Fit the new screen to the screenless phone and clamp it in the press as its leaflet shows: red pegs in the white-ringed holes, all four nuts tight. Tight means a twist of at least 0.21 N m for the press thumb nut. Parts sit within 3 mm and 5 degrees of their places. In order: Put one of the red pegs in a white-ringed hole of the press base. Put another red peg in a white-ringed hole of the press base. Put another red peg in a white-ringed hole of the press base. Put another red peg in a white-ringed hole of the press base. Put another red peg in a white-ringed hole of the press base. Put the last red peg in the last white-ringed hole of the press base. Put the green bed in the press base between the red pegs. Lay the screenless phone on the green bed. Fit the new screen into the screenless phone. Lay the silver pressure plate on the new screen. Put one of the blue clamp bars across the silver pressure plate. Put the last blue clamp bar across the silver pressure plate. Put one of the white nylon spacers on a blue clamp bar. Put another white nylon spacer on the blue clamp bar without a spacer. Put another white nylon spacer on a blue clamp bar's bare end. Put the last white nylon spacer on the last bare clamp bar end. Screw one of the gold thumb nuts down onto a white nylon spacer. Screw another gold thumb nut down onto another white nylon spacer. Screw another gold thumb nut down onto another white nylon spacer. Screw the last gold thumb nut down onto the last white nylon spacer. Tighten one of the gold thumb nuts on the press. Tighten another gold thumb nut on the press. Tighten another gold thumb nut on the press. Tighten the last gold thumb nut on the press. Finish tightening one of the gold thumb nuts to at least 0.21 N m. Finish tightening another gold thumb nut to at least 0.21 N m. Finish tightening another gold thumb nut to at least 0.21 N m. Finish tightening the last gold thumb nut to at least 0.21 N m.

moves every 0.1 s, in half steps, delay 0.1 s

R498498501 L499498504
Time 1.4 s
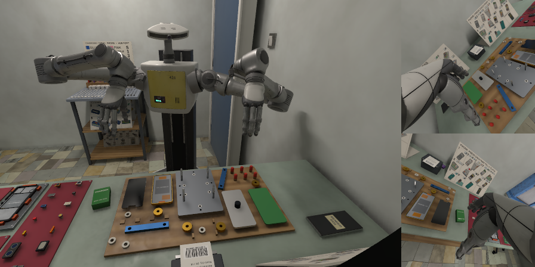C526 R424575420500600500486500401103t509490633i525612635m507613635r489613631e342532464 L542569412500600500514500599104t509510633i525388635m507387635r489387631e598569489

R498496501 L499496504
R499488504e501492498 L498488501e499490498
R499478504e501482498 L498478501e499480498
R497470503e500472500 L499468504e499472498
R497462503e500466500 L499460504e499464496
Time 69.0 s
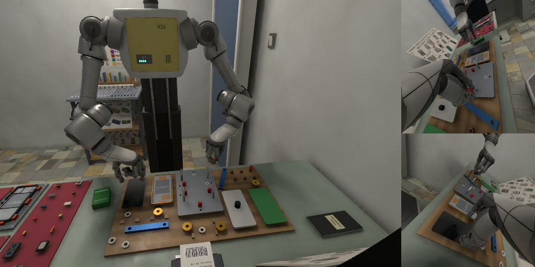C526 R439613390502600500599498510033t513516634i516585636m506547580r489543571e369585455 L512607414495600496577506563004t517461634i526441635m507439635r489453560e556577512

L411492502t500488496
L430518503t500488496e448526488
L458544502t500488496
L483560501t500488496
L497556501t500488496
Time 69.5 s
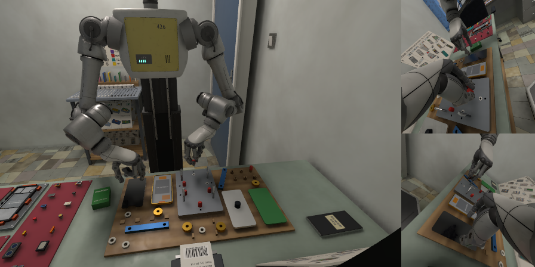C526 R439613390502600500599498510033t513516634i516585636m506547580r489543571e369585455 L494611413495600497577506563004t517461634i526441635m507439635r489453560e544584508

L501542503t500488496
L501524503t500488496
L499510502t500488496
L499502502t500488496
Lt500488496
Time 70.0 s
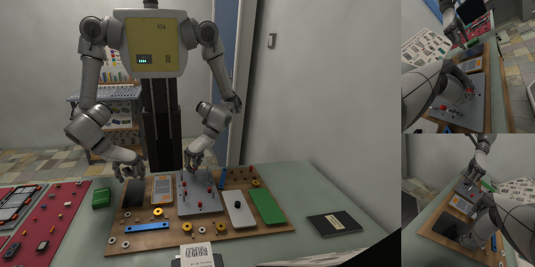C526 R439613390502600500599498510033t513516634i516585636m506547580r489543571e369585455 L494619413495600497577506563004t517461634i526441635m507439635r489453560e542584511

Lt500488496
Lt499488496
Lt499488496
Lt499488496
Lt499488496
Lt499488496
Lt499488496
L499500502t499488496
Lt499488496
L501500503t499488496
L501500503t499488496
Lt499488496
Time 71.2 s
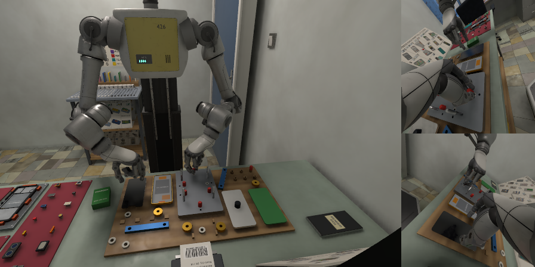C526 R439613390502600500599498510033t513516634i516585636m506547580r489543571e369585455 L494620414495600496577506563004t517461634i526441635m507439635r489453560e542584511

Lt499488496
Lt499488496
L499500502t499488496
Lt499488496
L501502503t499488496
L501504503t499488496
L499506502t499488496
L499506502t499488496
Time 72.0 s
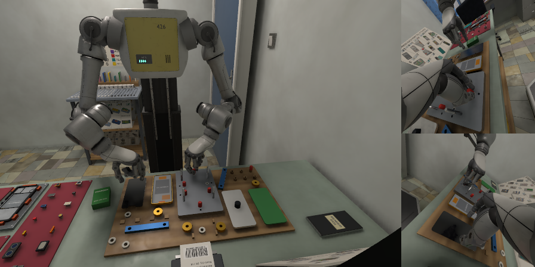C526 R439613390502600500599498510033t513516634i516585636m506547580r489543571e369585455 L494620414495600496577506563004t517461634i526441635m507439635r489453560e542584511

L499504502t499488496
Lt499488496
Lt499488496
Lt499488496
Lt499488496
Lt499488496
Lt498488496i498507497
Lt498488496
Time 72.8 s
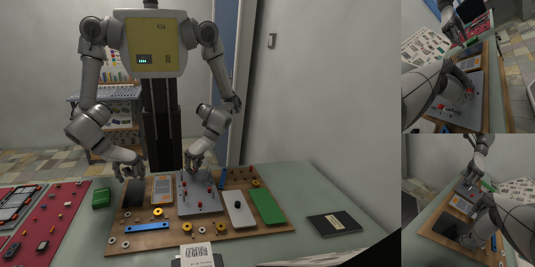C526 R439613390502600500599498510033t513516634i516585636m506547580r489543571e369585455 L494622414495600496577506563004t517461634i526441635m507439635r489453560e542584512

Lt498488496
Lt498488496
Lt498488496
Lt498488496
Lt498488496
L499502502t498488496
L499504502t498488496
L499504502t498488496
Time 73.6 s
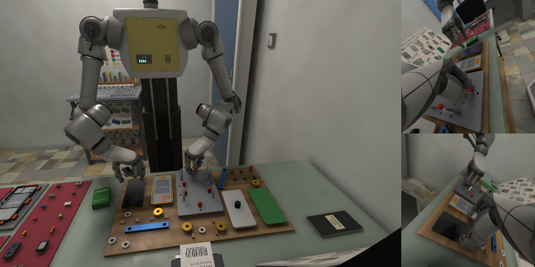C526 R439613390502600500599498510033t513516634i516585636m506547580r489543571e369585455 L494622414495600496577506563004t517461634i526442635m507439635r489453560e542584512

L499504502t498491497i499505498m500504498
Lt499497499i500502499m500501499
Lt500501500i500499500m500499500
hold
Lt500501500i499499500m500499500
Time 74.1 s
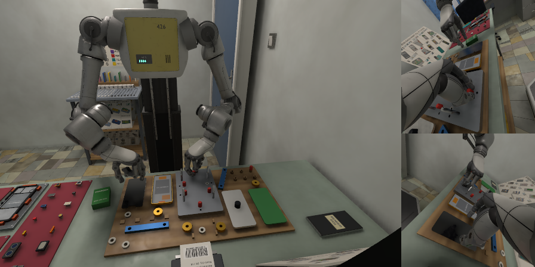C526 R439613390502600500599498510033t513516634i516585636m506547580r489543571e369585455 L494623414495600496577506563006t517462634i526441635m507438635r489453560e542584512

Li500499500m500499500
Lt500503500i500497500m500497500
Lt499507500i500491500m500493500r500501503
Li500491500r500503506
Lt499503500m500496500r500503507
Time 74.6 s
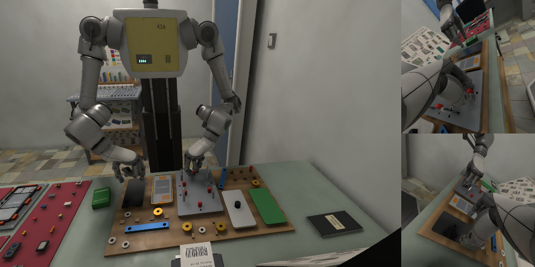C526 R439613390502600500599498510033t513516634i516585636m506547580r489543571e369585455 L494623414495600496577506563014t516465634i526437635m507434635r489453561e542584512

L501494503i500498500r500502507
L501476503
L502454501r500500503
L503430502e510496485
L512420503r500500501e516494482
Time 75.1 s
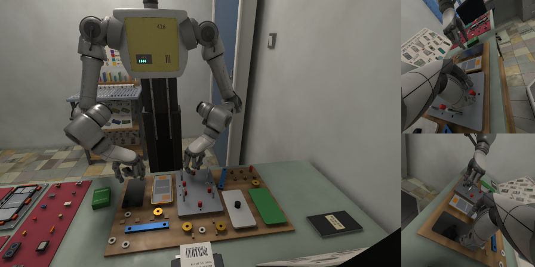C526 R439613390502600500599498510033t513516634i516585636m506547580r489543571e369585455 L494618414495600496577506563022t515469634i526430635m507430635r489457570e543584511

L541442510500500500500
L577474516
L599500520
L606516520e557464541
L608524521e548464540
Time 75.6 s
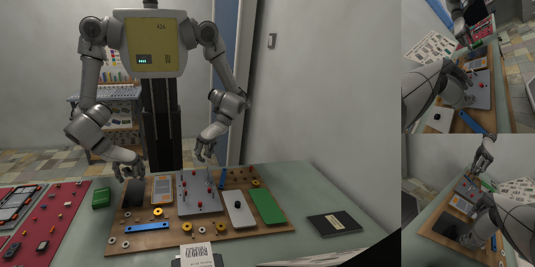C526 R439613390502600500599498510033t513516634i516585636m506547580r489543571e369585455 L509607416495600496577506563022t515469634i526430635m507430635r489457571e554578514

L606524520e546464536
L606524520e543462532
L605526522e539464527
L605524522e536466521
L599522520e531470515
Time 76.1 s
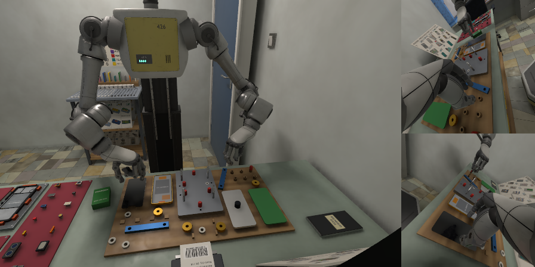C526 R439613390502600500599498510033t513516634i516585636m506547580r489543571e369585455 L537614422495600496577507563022t515469634i526430635m507430635r489457571e565568524

L576516515
L550510511
L525504506
L512500503
hold
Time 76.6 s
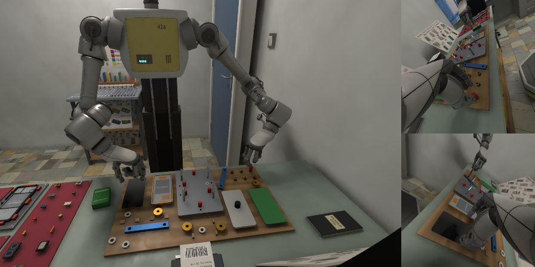C526 R439613390502600500599498510033t513516634i516585636m506547580r489543571e369585455 L555618425495600496577507563022t515469634i526430635m507430635r489457571e571563527

hold
hold
hold
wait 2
L497508501
L497516501
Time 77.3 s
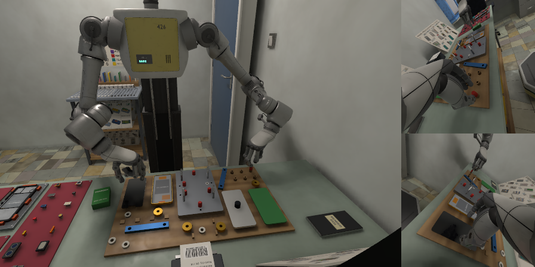C526 R439613390502600500599498510033t513516634i516585636m506547580r489543571e369585455 L556618425495600496577506563022t515469634i526430635m507430635r489457571e571563526

L497520501
L499520502
L496514502
L496508502
hold
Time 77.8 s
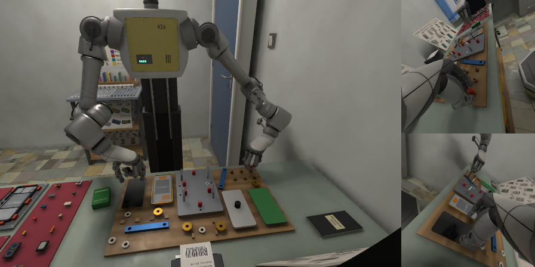C526 R439613390502600500599498510033t513516634i516585636m506547580r489543571e369585455 L556623425495600496577506563022t515469634i526430635m507430635r489457571e570564526

hold
Li500501500m500501500
L499498502t501496500i500504500m500504500
hold
Li500504500m500504500
Lt500497500i500504500m500504500
Li500504500m500504500
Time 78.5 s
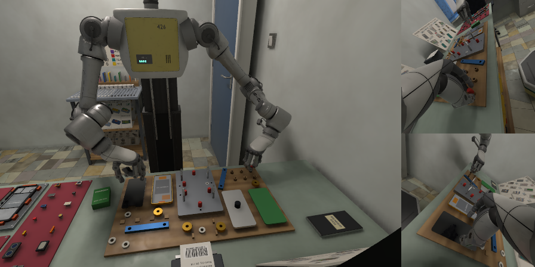C526 R439613390502600500599498510033t513516634i516585636m506547580r489543571e369585455 L556624425495600496577506563015t516465634i526434635m507434635r489457571e569564526

Lt500497500i500504500m500504500
Lt500497500i500505500m500504500
Li500505500m500505500
Lt500499500i499501500m500501500
Lt500493497i499502498m500502498r500500499
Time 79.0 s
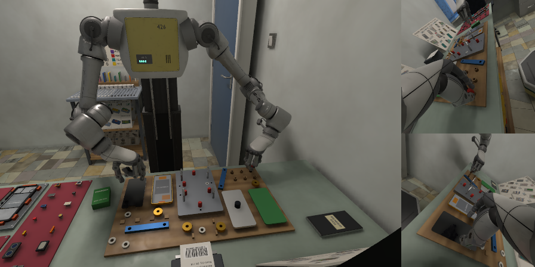C526 R439613390502600500599498510033t513516634i516585636m506547580r489543571e369585455 L556624425495600496577506563007t516463634i526440636m507439636r489457571e569564526

Lt501487496i498504498m500504497r500500497
Lt501486495i499506497m500505497
L497496501t501488496m499506497r500500497
L497492501t501489496i499507497r500500497
L494484498t501489497i498507498r500500497
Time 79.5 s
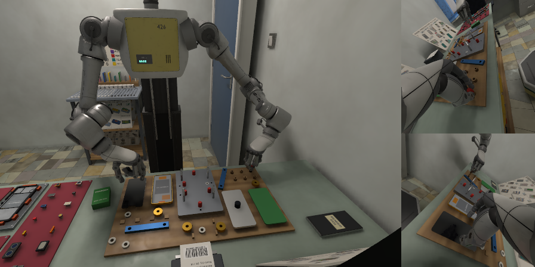C526 R439613390502600500599498510033t513516634i516585636m506547580r489543571e369585455 L556624425495600496577506563005t517460633i526439635m507439635r489457568e569564526

L484476495t500489497r500500497
L460480481t500489497m500505498r500499497
L432486469t500489496r500499497
L417490459t500489496r500499497e470534462
L414490457t500489496r500499498e464538456
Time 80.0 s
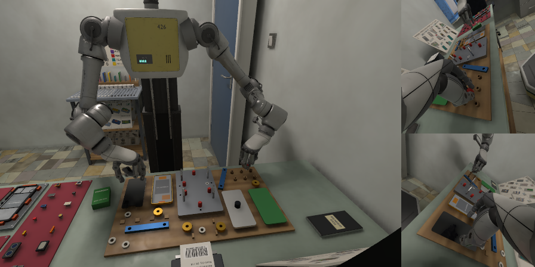C526 R439613390502600500599498510033t513516634i516585636m506547580r489543571e369585455 L548620421495600496577506563005t517460634i526439635m506440634r489456563e568566523

L411490457t500489496
L411490457t500489496r500498499
L411490457t500489496
L411490457t500489496
L413492458t500489496e452530445
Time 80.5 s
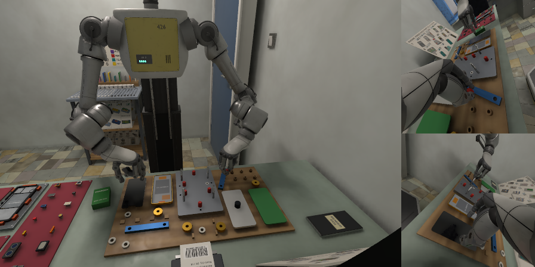C526 R439613390502600500599498510033t513516634i516585636m506547580r489543571e369585455 L525618409495600497577506563005t517460633i526439635m506440634r489454560e559575510

L420494461t499489496e451528450
L443502473t499489496
L470512488t499489496
L489512498t499489497
L494506501t499489497
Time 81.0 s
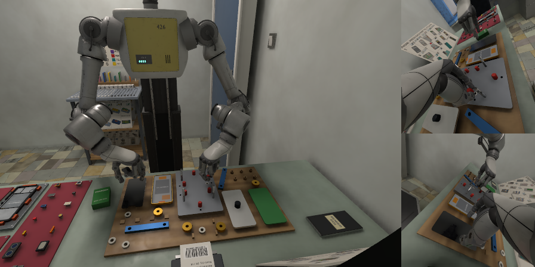C526 R439613390502600500599498510033t513516634i516585636m506547580r489543571e369585455 L508618400495600497577506563005t517460633i525439635m506440634r489453560e549581500

L497502501t499489496
L499500502t499489496
Lt499489496m500504498
Lt499489496
Lt499489496
Lt499489496
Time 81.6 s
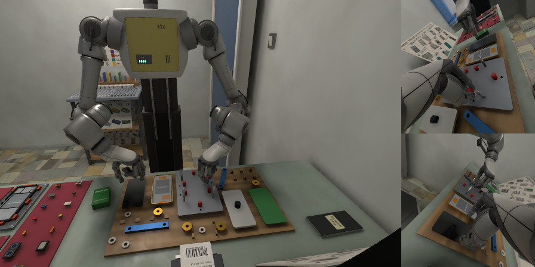C526 R439613390502600500599498510033t513516634i516585636m506547580r489543571e369585455 L508620400495600496577506563005t517460633i525439635m506440634r489453560e549581500

Lt498489496
Lt498489496i499508497
Lt498489497
L499500502t498489497
L499502502498500499500t498489496i498507497
L499504502t498489496
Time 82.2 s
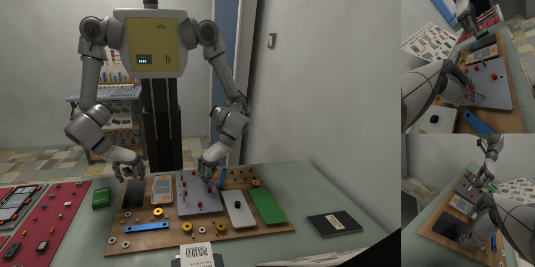C526 R439613390502600500599498510033t513516634i516585636m506547580r489543571e369585455 L508620400495600496577506563005t517461634i526440635m506440634r489453560e549581500

L499506502t498489496
L499506502t498489497m500504499
L499504502t498489497
Lt498489497
Lt498489496
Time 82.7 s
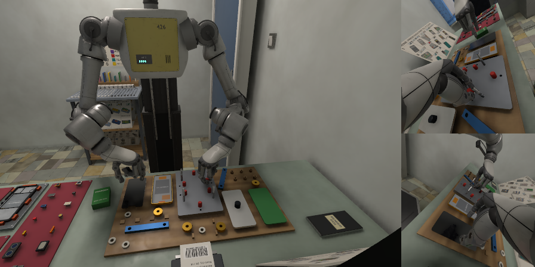C526 R439613390502600500599498510033t513516634i516585636m506547580r489543571e369585455 L508621400496600496577506563005t517461634i526440635m506440635r489453560e548581501

Lt498489496m500504498
Lt498489496
L499500502t498489496
L499502502t498489496
L499506502t497489496
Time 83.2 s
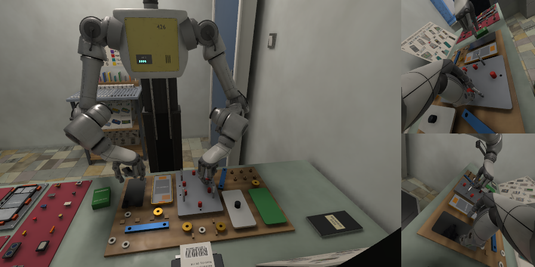C526 R439613390502600500599498510033t513516634i516585636m506547580r489543571e369585455 L508622400496600496577506563005t517461634i526440635m506440635r489453560e548581501

L499506502t497489496
Lt498491497i499505498m500503498
L499500502t499497499i500502499m500501499
Lt500501500i500499500m500499500
hold
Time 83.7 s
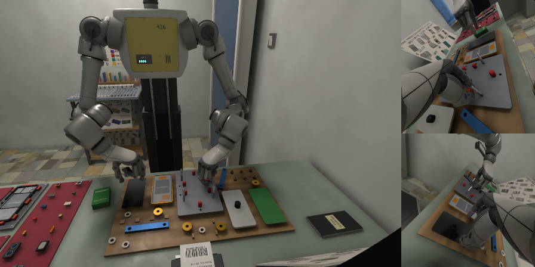C526 R439613390502600500599498510033t513516634i516585636m506547580r489543571e369585455 L508623400496600496577506563006t517461634i526439635m506440635r489453560e548581501

Lt500501500i499499500m500499500
Lt500501500i500499500m500499500
Lt499503500i500497500m500497500
Lt499507500i500493500m500491500r500501503
Lt499508500r500501506
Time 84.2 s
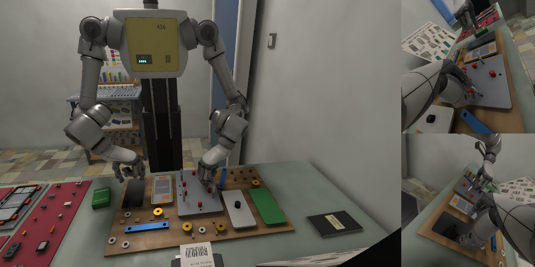C526 R439613390502600500599498510033t513516634i516585636m506547580r489543571e369585455 L508623400496600496577506563011t516464634i526436635m506437635r489453560e548581501

Lt499508500m500495500r500501506
L499496502t499506501r500501506
L499480502r500502505
L506464499t500500501r500502504
L530466486501508498500t501496500
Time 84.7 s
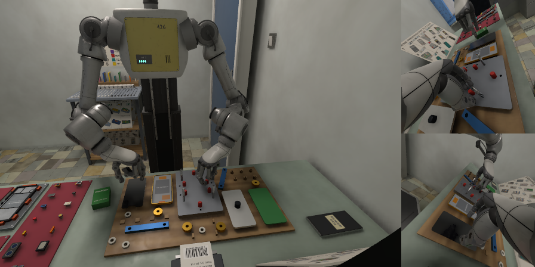C526 R439613390502600500599498510033t513516634i516585636m506547580r489543571e369585455 L508620400496600495577506563027t515473634i526431635m506430635r489456570e548581501

L558478473501516498500
L579492462501522498500e551460447
L588502459501524498500t500498500
L589508457501524498500
L589508457501524498500
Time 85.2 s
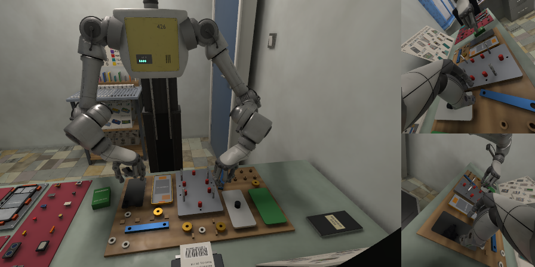C526 R439613390502600500599498510033t513516634i516585636m506547580r489543571e369585455 L526618392497600497587504549023t515469634i526431635m506430635r489457571e560573491

L589506457501524498500
L590506460502522497500
L587506461502522497500
L581506462502522497500
L562504470499516497500
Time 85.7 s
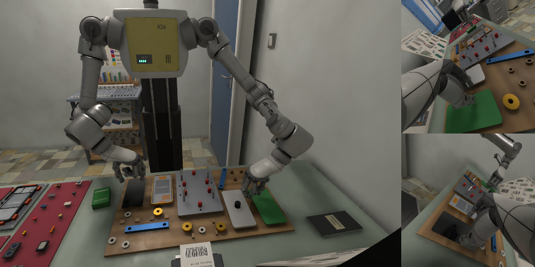C526 R439613390502600500599498510033t513516634i516585636m506547580r489543571e369585455 L550621380497600499595503530022t515468634i526431635m506430635r489457571e567561472

L538502481499510497500
L520500491499506497500
L507498497
L500496500
L499498502501500498500
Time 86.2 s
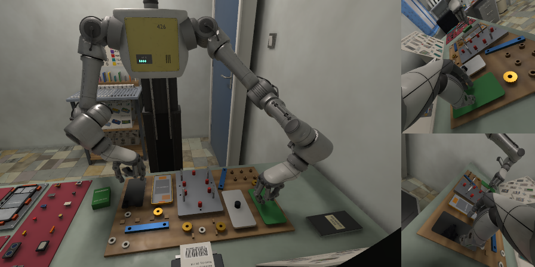C526 R439613390502600500599498510033t513516634i516585636m506547580r489543571e369585456 L558621376498600499597502523022t515468634i526431635m506430635r489457571e567555462

hold
hold
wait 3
L498496503
hold
hold
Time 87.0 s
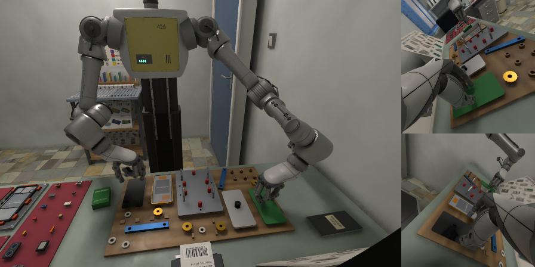C526 R439613390502600500599498510033t513516634i516585636m506547580r489543571e369585456 L558621376499600500597501522022t515468634i526431635m506430635r489457571e567555462

L496498502
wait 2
Lt500501500i500498501m500501500
Lt498510502i498487503m500508496
Lt496525502i498472503m499522475
Lt495532500i495465499m500523456
Lt495531497i492472496m500512456
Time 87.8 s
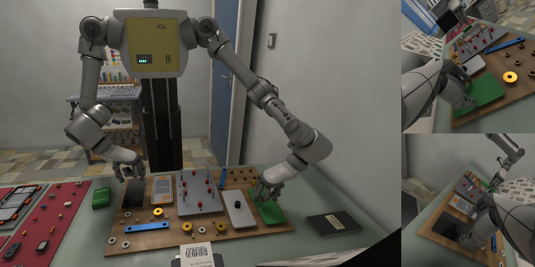C526 R439613390502600500599498510033t513516634i516585636m506547580r489543571e369585455 L558621376499600500597501523040t513484637i524410639m506447619r489457571e567555462

Li494484496m501501472
Lt499510498i496494498
Lm501500496
Li499500500
Lt501495501i499503501m500500499
L499500502t501493501i499507501
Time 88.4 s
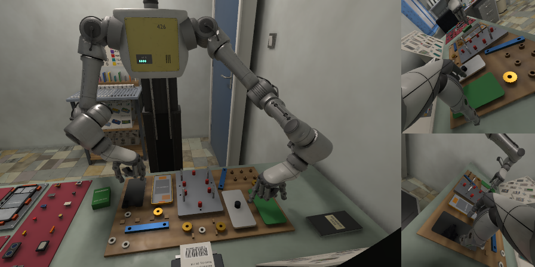C526 R439613390502600500599498510033t513516634i516585636m506547580r489543571e369585455 L558621376499600500597501523073t509510633i517388634m507453581r489457571e567555462

L497504501i500509501
L497506501t501496500i500505500
L496504502t500497500i500504500
L496502502t501497500
L499506502t500499500
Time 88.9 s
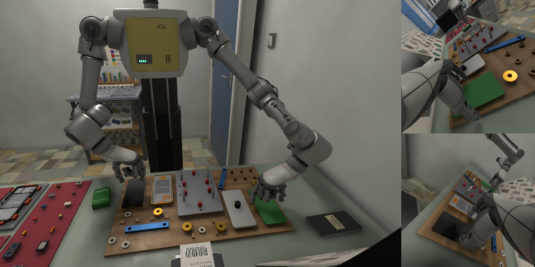C526 R439613390502600500599498510033t513516634i516585636m506547580r489543571e369585455 L558623376499600500597501523060t510501634i516397635m507453580r489457571e566555461

L499514502t500494501i500507501m500500498r500500499
L499516502t500499500i500501500m501500500r500500501
L497512501t500497500i500503500m500500499r500499500
Lt500492500i501507500m500500498r500499498
Lt500501499i500497499m500500501r500500501
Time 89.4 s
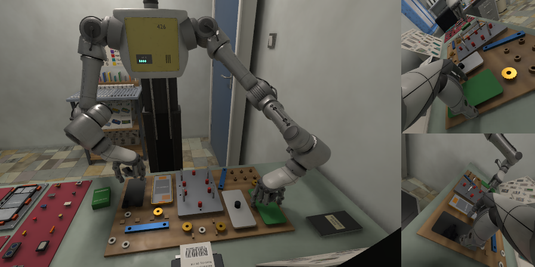C526 R439613390502600500599498510033t513516634i516585636m506547580r489543571e369585456 L558627376498600500597502522054t511498634i516402636m507453580r489457571e565556460

Lt500499500i500502500m500500501r500501500
L498498503t500493500i500507500m500500499r500500499
Lt501484500i501518500m500500496r500500497
L499498502t500502500i500498500m500500501r500500501
Lt499496500i500504500m500500501r500500501
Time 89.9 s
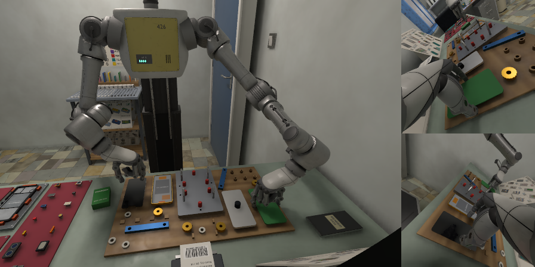C526 R439613390502600500599498510033t513516634i516585636m506547580r489543571e369585456 L558627376499600500597501522047t511493634i516407636m507453578r489456569e564556460

Lt500489500i501511500m500500499r500499498
Lt500483499i501517499m500500496r500500497
L499496502t500484499r500500497
L498490503t500483499i500516499m500500497r500500497
L496470502t500483499m500500497
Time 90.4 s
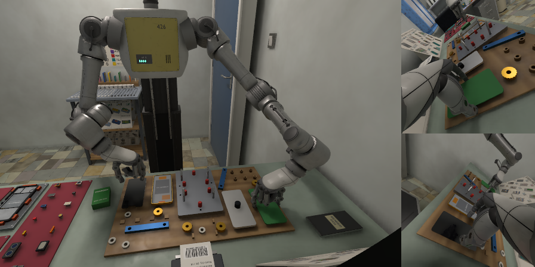C526 R439613390502600500599498510033t513516634i516585636m506547580r489543571e369585455 L558627376499600500597501522046t512492634i517408636m507453575r489456567e564556460

L492452505t501483499i501516499m500500497r500499497
L469442511t500483499m500500497r500499497
L439444518t500483499m500500497
L413454525t500483499m500500497r500499497
L401466529t500483499m500499497
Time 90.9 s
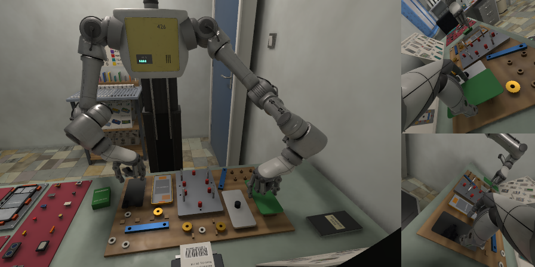C526 R439613390502600500599498510033t513516634i516585636m506547580r489543571e369585456 L552616378499600499597501523046t512492634i517408636m507453571r489455563e568556466

L395472530t500483499r500499498
L394472529t500483499m500499499
L394472529t500483499
L392474531t500483499e471530508
L394472529t500483499e467530503
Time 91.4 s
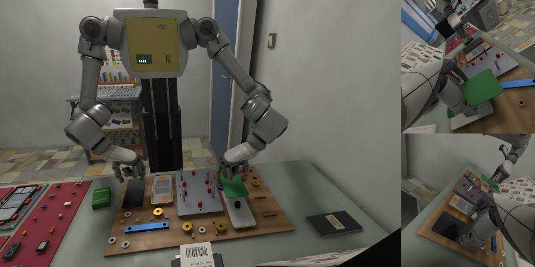C526 R439613390502600500599498510033t513516634i516585636m506547580r489543571e369585455 L525608385499600500597501523046t512492634i517408636m507452568r489454560e565563473

L395476530t500483499e465526499
L407494526t500483499e465526499
L427516522t500483499
L455542514t500483499
L481560507t500483499
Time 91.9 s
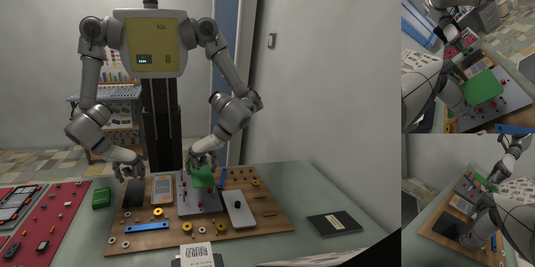C526 R439613390502600500599498510033t513516634i516585636m506547580r489543571e369585455 L500606392499600500597501523046t512492634i517408636m507452568r489454560e557570474

L495558504t500483499
L499544502t500483499
L499524502t500483499
L498512503t500483499
Lt500483499
